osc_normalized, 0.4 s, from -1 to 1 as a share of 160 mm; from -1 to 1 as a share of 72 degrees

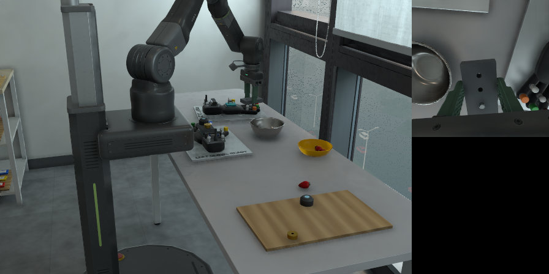R 526 283 123, 0 -1 -100, -17 99 -1, 47. Base. Camera -165 -1411 637, 26 90 -35, 96 -28 0

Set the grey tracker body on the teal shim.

[-0.066, 0.708, 0.009, -0.004, -0.006, -0.133, 0.32, 0.000, 0.000, 0.000]
